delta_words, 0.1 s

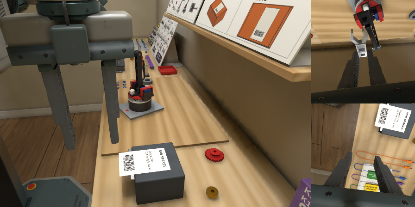R -93 189 251, 0 100 0, 97 0 23, 50. L -95 149 690, 60 75 26, -35 -4 94, 19. Camera 433, 0 47 88, 100 0 0

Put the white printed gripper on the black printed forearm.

R right 0 L left 54 up 4 near 11 tipnear 1 ccw 9 close 11
